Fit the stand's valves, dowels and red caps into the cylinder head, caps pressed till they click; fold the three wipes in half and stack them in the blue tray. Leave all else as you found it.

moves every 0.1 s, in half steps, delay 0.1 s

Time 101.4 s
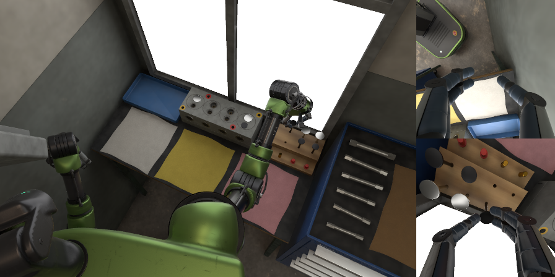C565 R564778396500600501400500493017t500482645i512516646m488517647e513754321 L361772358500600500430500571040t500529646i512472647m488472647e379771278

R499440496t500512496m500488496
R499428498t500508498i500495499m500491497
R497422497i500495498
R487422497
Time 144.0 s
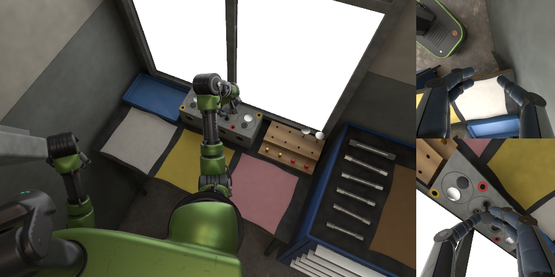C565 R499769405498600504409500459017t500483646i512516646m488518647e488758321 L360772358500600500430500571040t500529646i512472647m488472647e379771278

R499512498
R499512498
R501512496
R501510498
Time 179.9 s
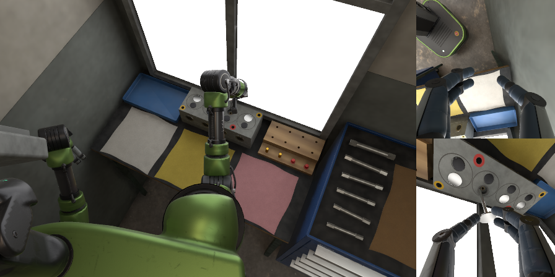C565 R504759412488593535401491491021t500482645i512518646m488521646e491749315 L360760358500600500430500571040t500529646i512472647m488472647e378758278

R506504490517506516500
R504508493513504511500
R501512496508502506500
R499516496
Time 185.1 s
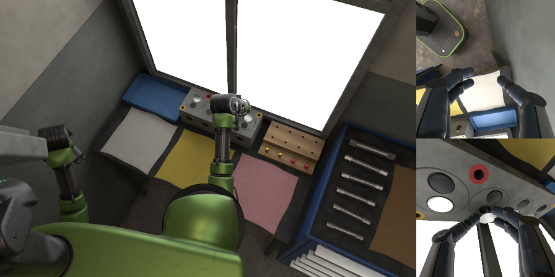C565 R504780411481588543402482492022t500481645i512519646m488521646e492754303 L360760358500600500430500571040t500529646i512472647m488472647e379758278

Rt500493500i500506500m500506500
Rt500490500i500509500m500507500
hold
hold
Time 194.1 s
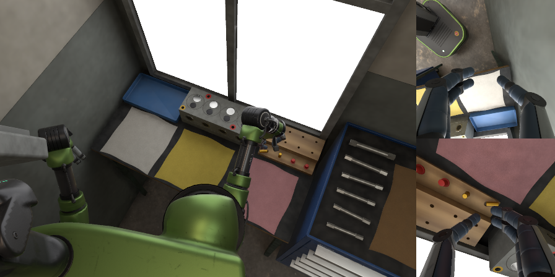C565 R540786378499600500401499484018t500482646i512517647m488517647e498756297 L360760358500600500430500571040t500529646i512472647m488472647e379758278

hold
R499496498500500500500
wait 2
Rt500497501i500503501m500503501
Rt500484504i500516504m500516504
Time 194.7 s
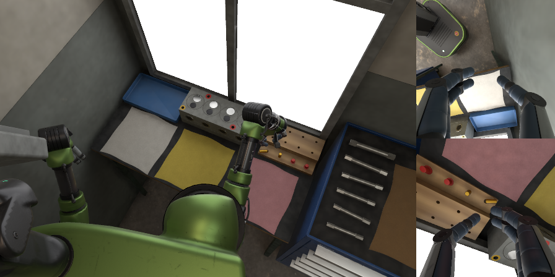C565 R540783378498600499401498484018t500482646i512517647m488517647e499755298 L360760358500600500430500571040t500529646i512472647m488472647e379758278

Rt500464505i500534504m500536504
Rt500454500i500548500m500544500
Rt500459496i500538497m500540496
Ri500526495m500526495
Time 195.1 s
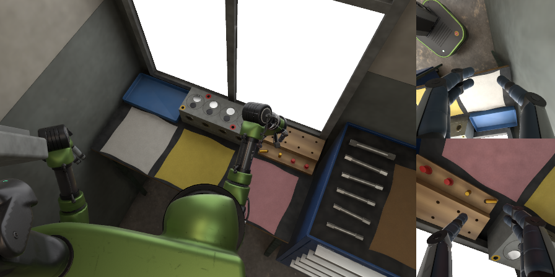C565 R540783378498600499401498484097t500442650i512556651m488555651e499755298 L360760358500600500430500571040t500529646i512472647m488472647e379758278

hold
hold
Rt500499499m500501499
R503498497500502500500t500508499i500492499m500492499
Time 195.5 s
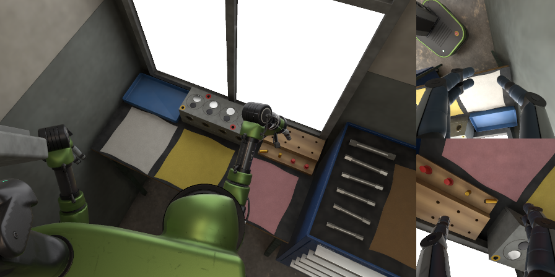C565 R540783378498600499401498484126t500425646i512574647m488574647e499755298 L360760358500600500430500571040t500529646i512472647m488472647e379758278

R507500496500504500500t500512500i500488500m500488500
R512500492500508500500t500511499i500489499m500489499
R516502491500512500500t500510500i500489500m500489500
R522504488500514500500t500511500i500489500m500489500
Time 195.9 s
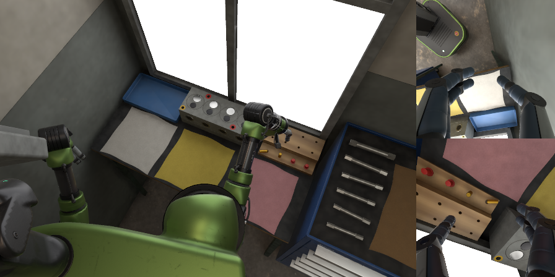C565 R542784377498600499401498488104t500439646i512560647m488560647e499755298 L360760358500600500430500571040t500529646i512472647m488472647e379758278

R524504489500514500500t500511500i500488500m500488500
R524504489500514500500t500511500i500489500m500488500
R522502490500514500500t500511500i500489500m500488500
R522504490500514500500t500511500i500488500m500488500
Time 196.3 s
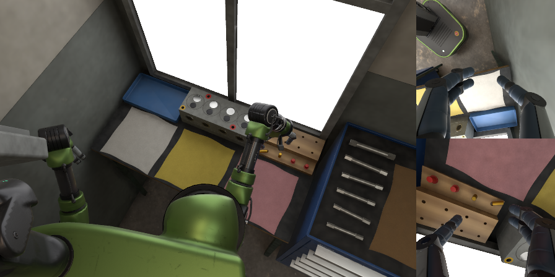C565 R546785376498600500400498496076t500452646i512546647m488545647e501755299 L361760358500600500430500571040t500529646i512472647m488472647e379758278

R522504490500514500500t500511500i500488500m500488500
R522504490500514500500t500511500i500488500m500488500
R520506490502514499500t500512500i500488500m500488500
R516508491502510499500t500512500i500488500m500488500
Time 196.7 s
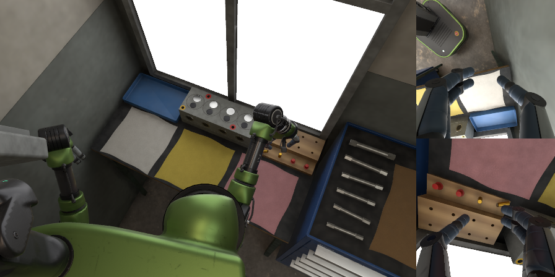C565 R550786374497600500400497505049t500466646i512532647m488531647e502755299 L361760358500600500430500571040t500529646i512472647m488472647e379758278

R511512493500506500500t500513500i500488500m500488500
R507514494i500492500m500493500
R503516495t500505498i500496499m500496499
R503518497t500504500i500496500m500496500
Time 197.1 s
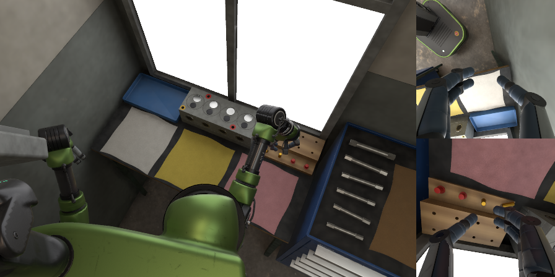C565 R551788374497600500400497507026t500478646i512521647m488521647e502755299 L361760358500600500430500571040t500529646i512472647m488472647e379758278

R501518498t500505499i500497499m500497499
R501518498t500509497i500493498m500493498
R501518496t500501500i500499500m500499500
R501518496t500504499i500496499m500496499
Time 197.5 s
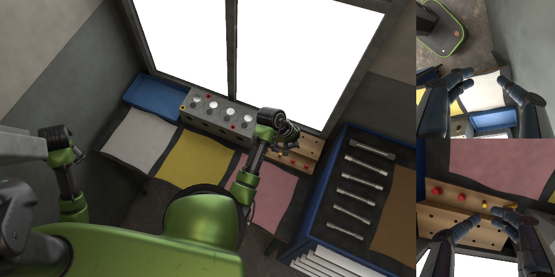C565 R552792374497600500400497507014t500485644i512516645m488516645e502755298 L361760358500600500430500571040t500529646i512472647m488472647e379758278

R501516498t500496502i500502501m500502501
R501512498t500502500i500498500m500498500
R499510498t500497501i500501501m500502501
hold
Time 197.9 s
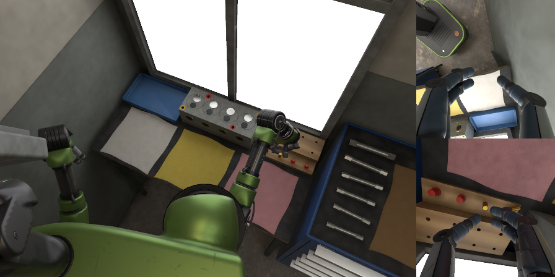C565 R552794373497600500400497507015t500484645i512516646m488516646e502755297 L361760358500600500430500571040t500529646i512472647m488472647e379758278

R499502498
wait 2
R499500498
R499504498
R499508498
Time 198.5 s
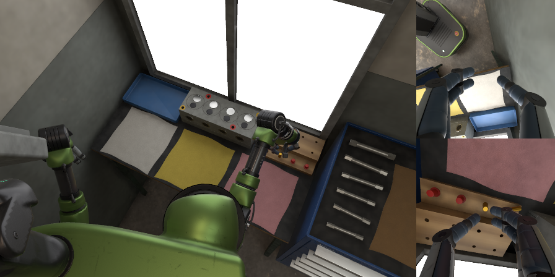C565 R552795373497600500400497507018t500482645i512516646m488517646e502755297 L361760358500600500430500571040t500529646i512472647m488472647e379758278

R499510498
R499512498
R498512499
R498512499
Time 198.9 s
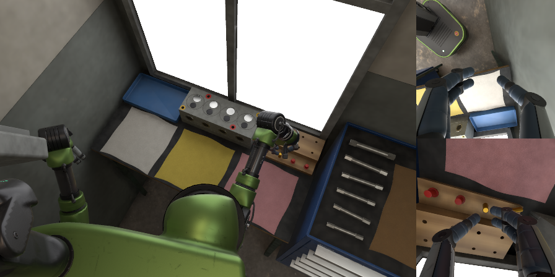C565 R552797373497600500400497507018t500482645i512516646m488517646e502755297 L361760358500600500430500571040t500529646i512472647m488472647e379758278

R498512499
R499512498
R499512498
R499512498502498499500
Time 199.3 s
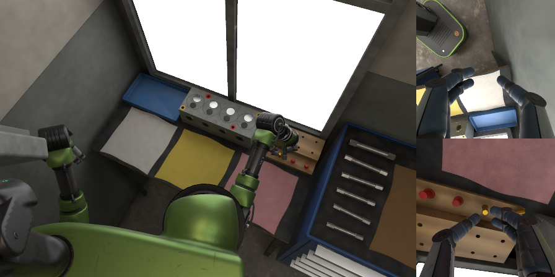C565 R552799373497600500400497507018t500482645i512516646m488517646e501755296 L361760358500600500430500571040t500529646i512472647m488472647e379758278

R499512498
R499512498
R500508500
hold
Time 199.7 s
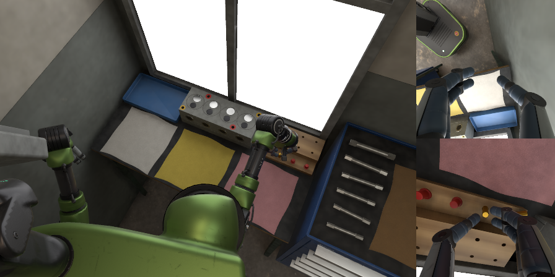C565 R552802373498600501400497506018t500482645i512516646m488517646e501756296 L361760358500600500430500571040t500529646i512472647m488472647e379758278

R499500498
R499500498
hold
hold
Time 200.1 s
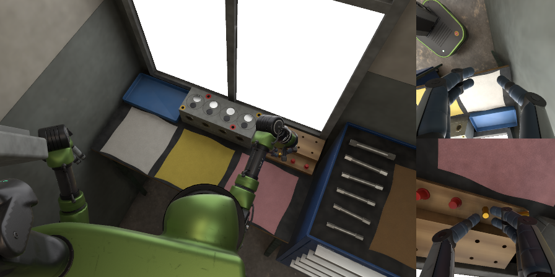C565 R552802374498600501400498506018t500482645i512516646m488517646e501756296 L361760358500600500430500571040t500529646i512472647m488472647e379758278

Rt500501500i500499500m500499500
Rt500504500i500495500m500495500
hold
Rt500504500i500495500m500495500
Rt500504500i500495500m500495500
Rt500504500i500495500m500495500
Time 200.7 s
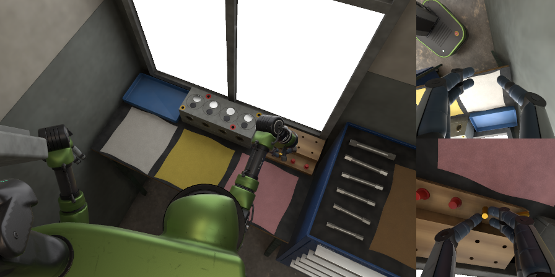C565 R552802374498600501400498506009t500486645i512512647m488512647e501756296 L361760358500600500430500571040t500529646i512472647m488472647e379758278

Rt500499500i500500499m500495500
Rt500499500i500500499m500495500
Rt500502499i500497499m500499499
Rt500507498i500494499m500498499
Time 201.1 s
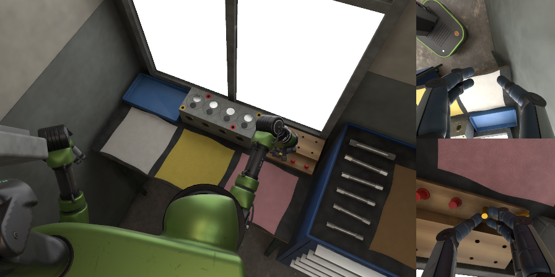C565 R552802374498600501400498506006t500486646i512511647m488506647e501756296 L361760358500600500430500571040t500529646i512472647m488472647e379758278

Rt500508497i500493498m500498498
Ri500493498
Rt500505498i500492497
hold
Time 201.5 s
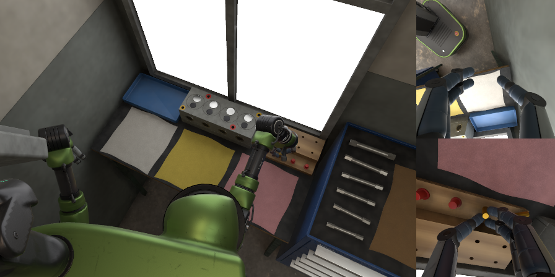C565 R552802374498600501400497506002t500489645i512511647m488505645e501756296 L361760358500600500430500571040t500529646i512472647m488472647e379758278

Ri500491497
hold
hold
R499494498
R499490498
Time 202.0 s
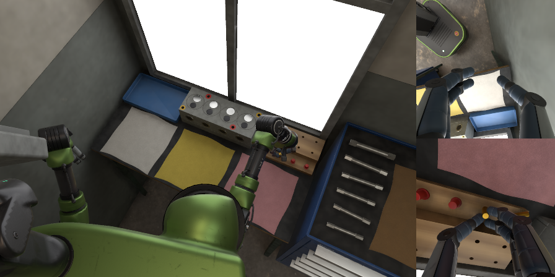C565 R552802374498600501400497506002t500489645i512511647m488504645e501756296 L360760358500600500430500571040t500529646i512472647m488472647e379758278

R499484498
R499480498500502500500
R498470501
R495458505
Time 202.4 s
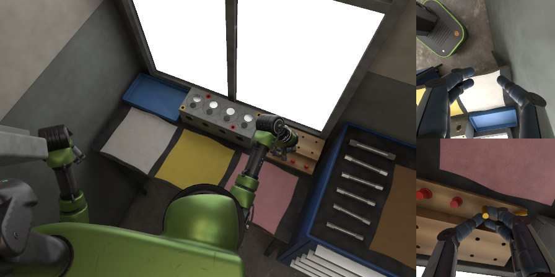C565 R552800374498600501400497507002t500489645i512511647m488504645e501756296 L361760358500600500430500571040t500529646i512472647m488472647e379758278

R491440513
R488424518
R487414522
R484410525
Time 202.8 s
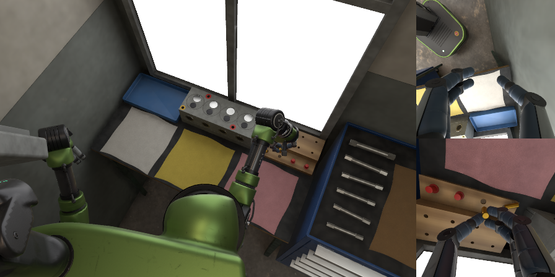C565 R551790376498600501400498507002t500489645i512511647m488504645e502754300 L361760358500600500430500571040t500529646i512472647m488472647e379758278

R478420535500496500500
R473438545498494501500t500504499i500491496
R464460559498490501500
R457474572500486500500
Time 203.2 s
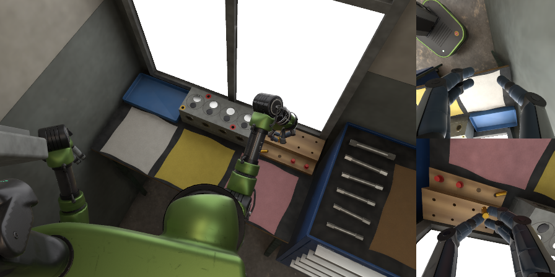C565 R547777383498600500400498505002t500489645i512510647m488504645e503751309 L361760358500600500430500571040t500529646i512472647m488472647e379758278

R452484577500484500500
R451488579501484502500
R454492575501488502500
R457496570502492501500
